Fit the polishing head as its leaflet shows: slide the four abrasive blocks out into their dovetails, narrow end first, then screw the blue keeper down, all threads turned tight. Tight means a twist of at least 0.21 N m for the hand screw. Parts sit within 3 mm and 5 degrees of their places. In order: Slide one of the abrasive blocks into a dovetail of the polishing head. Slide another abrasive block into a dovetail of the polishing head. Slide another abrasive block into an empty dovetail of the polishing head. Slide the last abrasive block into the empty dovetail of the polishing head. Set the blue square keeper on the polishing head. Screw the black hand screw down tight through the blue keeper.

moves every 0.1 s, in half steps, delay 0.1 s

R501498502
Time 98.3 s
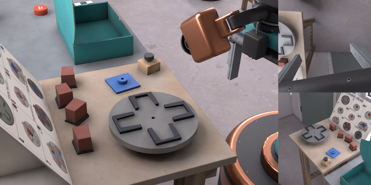C536 R554607399500600500559500419110

R492504509499502502500
R480512516497502503495
R459526531494504508500
R436542544493508511490
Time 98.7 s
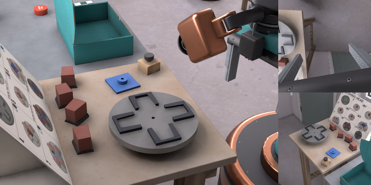C536 R552609400499600499559500419105

R418556555491510513500
R407564561490512515490
R402566564489512518500
R401566567489512518490
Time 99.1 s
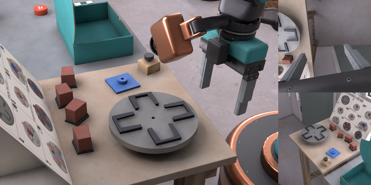C536 R538618408492600495554500416085

R401566569489512520500
R399568567491512519497
R399568567491512519500
R399570567491512519500
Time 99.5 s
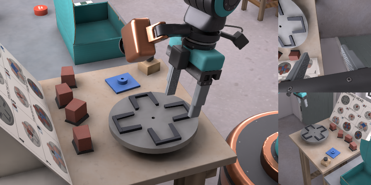C536 R522630419482598489548500412072

R399568567491512519500
R401568567491512519500
R399568567494512521500
R400568569494512521500
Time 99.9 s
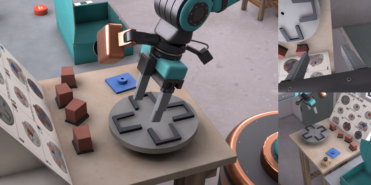C536 R505641429471595486542499409072

R399568567494512521500
R401568567492512521500
R404568562493510519500
R410570554495510518500
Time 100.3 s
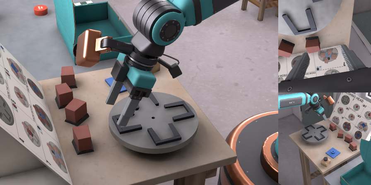C536 R488653440460590484536500407072

R424564539496508514500
R444556523
R465538510
hold
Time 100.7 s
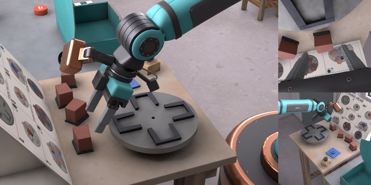C536 R476664446454587484532499405072

hold
R501500502501500502500
hold
hold
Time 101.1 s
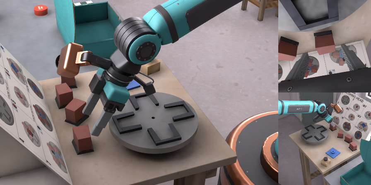C536 R474665446453587484532500405072

R493512496
R485528492
R476546488
R471552488
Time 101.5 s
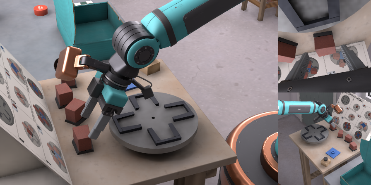C536 R472670445453587484532500405072

R474548489
R479538492501502502500
R488522495
hold
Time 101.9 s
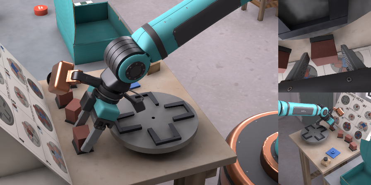C536 R468676444452587484532500405072

hold
R502498501500500500460
R502498501500500500460
R502498501500500500460
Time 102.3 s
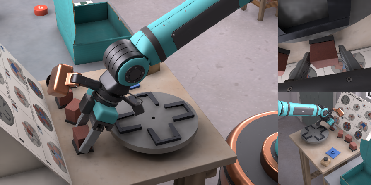C536 R468677444452586485531500405051

R500498500500500500490
R500498500500500500490
R500498500500500500490
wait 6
R502496501
R504496501
hold
hold
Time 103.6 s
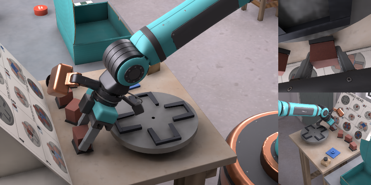C536 R468677444452586484531500405048

hold
R502476499
R504454501500496500500
R513432502500484500500
R523424506500472500500
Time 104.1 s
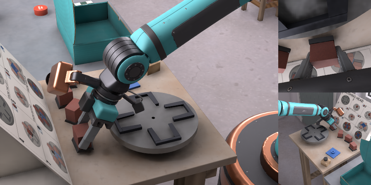C536 R468673444453587484533500405048

R529430508500460500500
R536442508498454501500
R540456509498452501500
R543466510498450501500
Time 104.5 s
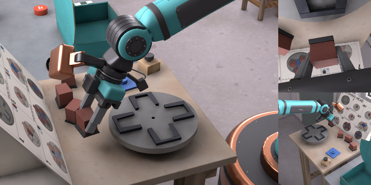C536 R472664445456587476550500413048

R545468512500450500500
R547472511500450500500
R550472512500450500500
R552474514500450500500
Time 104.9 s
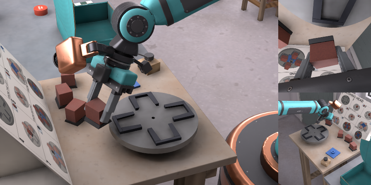C536 R479659447465587464572500431048

R555476515500450500500
R557478516500450500500
R559480516500450500500
R560482518499450498500
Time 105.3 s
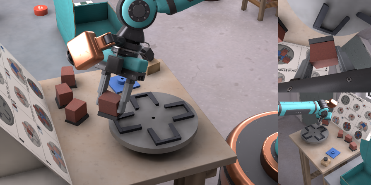C536 R487655449476586456589501454048

R560484518499450498500
R562484519499450498500
R564484519500450500500
R564484519500450500500
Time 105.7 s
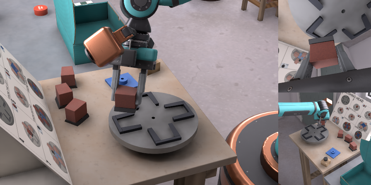C536 R497653452490586451598501481048

R562484519500450500500
R560484520501450498500
R560488518501452498500
R555492517501456498500
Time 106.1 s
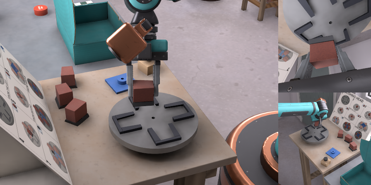C536 R507650455504586450599501510048

R546502515499464498500
R534510511500474500500
R521512506502484499500
hold
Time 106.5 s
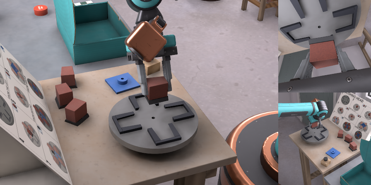C536 R515651458516586452595501533048

hold
hold
hold
R502514501
R502532501
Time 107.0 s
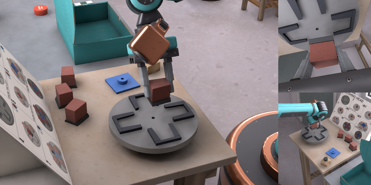C536 R516652458517587453594500535048

R502550501
R502560501
R507556502
R512548505
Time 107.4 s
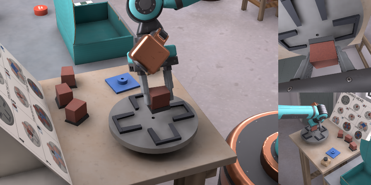C536 R516659458517587453594500535048

R528528510
R542512515500500500500
R549502519
R549498519
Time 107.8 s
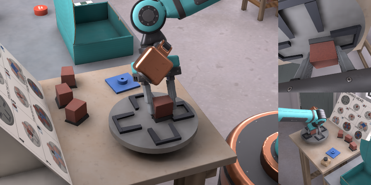C536 R519665459517587453594500535048

R542498515
R534498511
R528498510
R523498508
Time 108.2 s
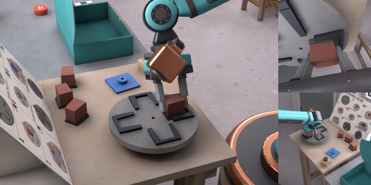C536 R527666462517587453594500535048

R516498506
R509496503
hold
hold
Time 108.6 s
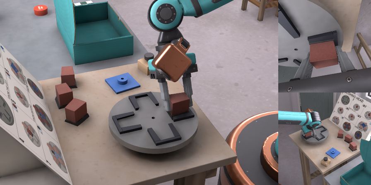C536 R529666463517586453594501535048

R507498502500500500513
hold
hold
hold
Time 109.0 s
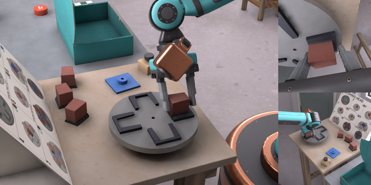C536 R529666463517586452594501535061

R500488500
R500468500
R499446502500502500500
R493428506500506500500
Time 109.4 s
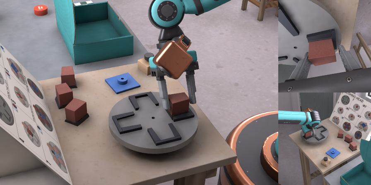C536 R529663463517586453594500535061

R481430514500516500500
R462448526500528500500
R446472535500540500503
R437492542500546500500
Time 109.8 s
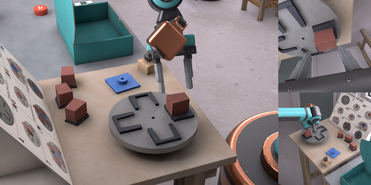C536 R525653466512586451597500525061

R433502543500548500500
R434508545500548500500
R432510545500550500504
R430510546501550502500
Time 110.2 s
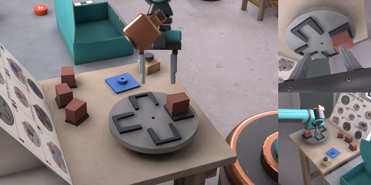C536 R512654474498586449600499494068

R428508546501550502500
R428506546501548502500
R429506548501548502504
R427508549501548502500
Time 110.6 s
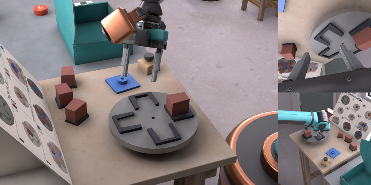C536 R501655480485586452595499470072

R427508549501550502500
R427508549501550502500
R429506548501550502500
R431506550501550502500
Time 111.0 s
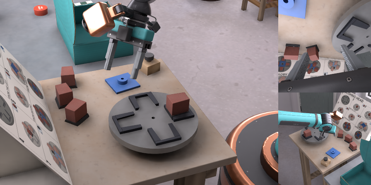C536 R489657488473586457583499445072

R432506551501550502500
R434504551502548501500
R436504552502548501500
R438504552502548501500
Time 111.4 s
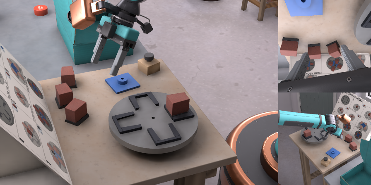C536 R476658498461586468562499421072

R441502553501550502500
R443504552501550502500
R443508552501548502500
R442514551501546502500
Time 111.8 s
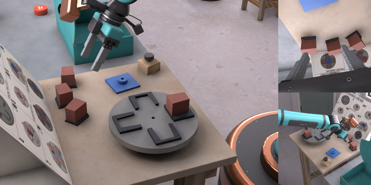C536 R467659505454586479541499409072

R445520541501540502500
R455530530502530499500
R469526515502518499500
R483516507
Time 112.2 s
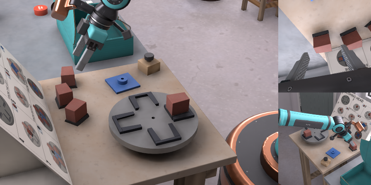C536 R458663512451587489520499402072

hold
hold
hold
R493512498
R484530496
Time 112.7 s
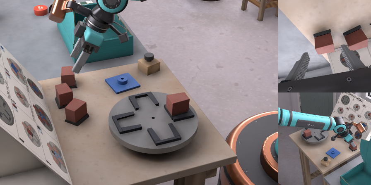C536 R457665512451587491518500402072

R473546493
R469554493501500502500
R471548492
R477538494
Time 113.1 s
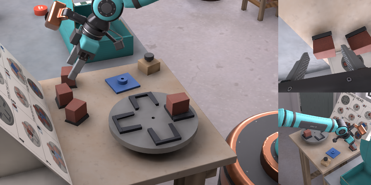C536 R453672512451587491518500402072

R487524498
hold
hold
R502498499500500500460
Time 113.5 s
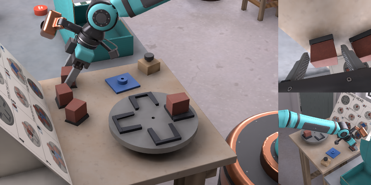C536 R449677511450586491518500402072

R502498499500500500460
R502496499500500500460
R502496499500500500490
R502496499500500500490
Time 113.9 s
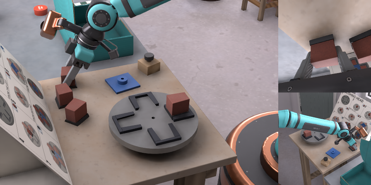C536 R449677511450586491518500402048

R502496499500500500490
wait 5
R504496499
hold
R504494499
hold
hold
R504476499
R508456498
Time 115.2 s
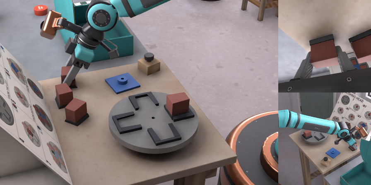C536 R449677511451586491518500402048

R531436491500498500500
R559428480500496500500
R589436461500494500500
R606450442500492500500
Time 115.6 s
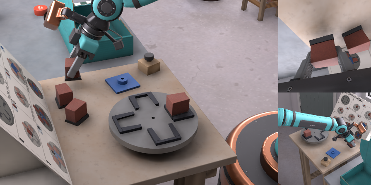C536 R455668509451586490519500402048

R611464423500490500500
R609470411500490500500
R606470406500490500500
R605468402498490499500
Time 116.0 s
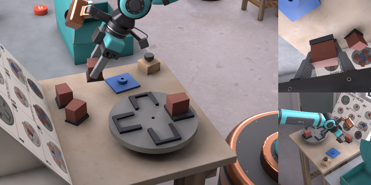C536 R473662497451586488524501403048

R602466401498490499500
R602466401499490498500
R600462401500490500500
R600460401500490500500
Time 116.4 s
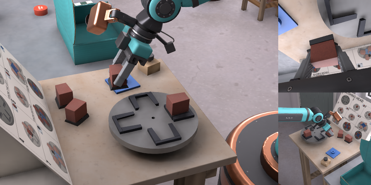C536 R489657481452586486529501404048

R597460406498492501500
R591464413498492499500
R573482430
R554496449
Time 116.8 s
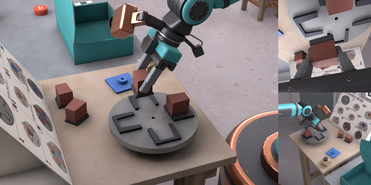C536 R505651466452586483534501406048

R529504473500498500500
R515502487
hold
hold
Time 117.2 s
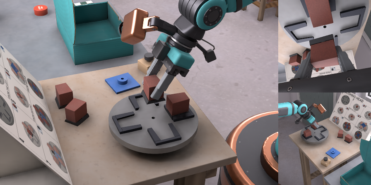C536 R510651461453586483535500406048

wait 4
R501498502
hold
hold
hold
R502514501
R502532501
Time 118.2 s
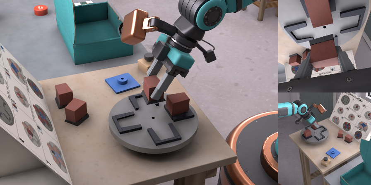C536 R510652461453586483535500406048

R502552501
R502560501
R499556504
R499546511
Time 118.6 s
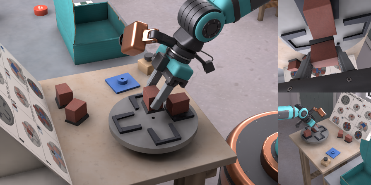C536 R510660461453586483535500406048

R493528525
R489514541
R485502548
R485498548
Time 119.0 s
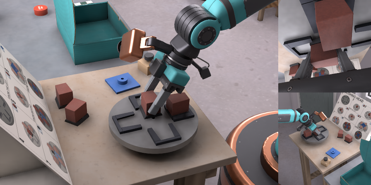C536 R508666465453586482535500406048

R487498541500500500500
R489498534
R491498528
R494498523
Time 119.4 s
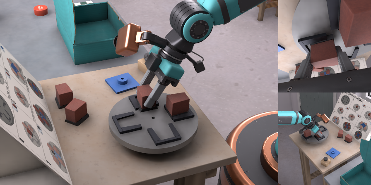C536 R506666472453586482535500406048

R496498516
hold
hold
hold
R501498504500500500513
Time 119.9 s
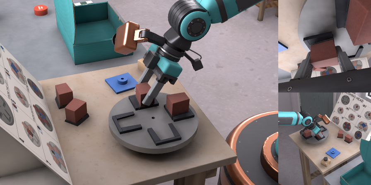C536 R505666474453586482535500406048

hold
hold
R502498499
R502488499
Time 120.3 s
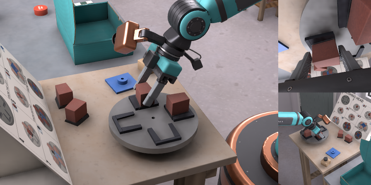C536 R505666474453586482535500406061

R502468499
R500446500500502500500
R494426502500506500500
R482430503500516500500
